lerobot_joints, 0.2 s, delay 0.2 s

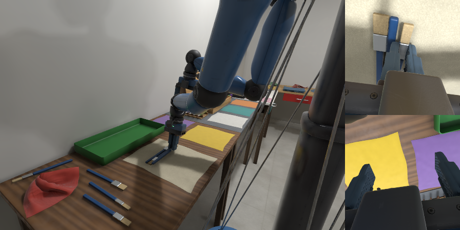R joints -3 -1 119 0 -110 -87, 441 -196 223, 14 1 -99, 99 0 14, 94. L joints -42 17 60 -7 -84 -46, 409 -45 27, 0 17 -98, -100 0 0, 13. Torso joints 806. Base. Camera -2 626 456, 50 -80 -32, -84 -54 4
{"right_j1.pos": -3.2, "right_j2.pos": -0.8, "right_j3.pos": 118.9, "right_j4.pos": -0.1, "right_j5.pos": -110.0, "right_j6.pos": -87.1, "right_grip.pos": 100, "left_j1.pos": -42.3, "left_j2.pos": 17.4, "left_j3.pos": 59.6, "left_j4.pos": -7.4, "left_j5.pos": -83.8, "left_j6.pos": -46.4, "left_grip.pos": 13, "t1.pos": 806.1, "forward.pos": 0.0, "left.pos": 0.0, "turn_left.pos": 0.0}

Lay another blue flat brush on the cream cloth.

{"right_j1.pos": -3.2, "right_j2.pos": -0.8, "right_j3.pos": 118.9, "right_j4.pos": -0.1, "right_j5.pos": -110.0, "right_j6.pos": -87.1, "right_grip.pos": 100, "left_j1.pos": -42.3, "left_j2.pos": 17.4, "left_j3.pos": 59.5, "left_j4.pos": -7.4, "left_j5.pos": -83.8, "left_j6.pos": -46.4, "left_grip.pos": 29, "t1.pos": 806.1, "forward.pos": 0.0, "left.pos": 0.1, "turn_left.pos": 0.0}
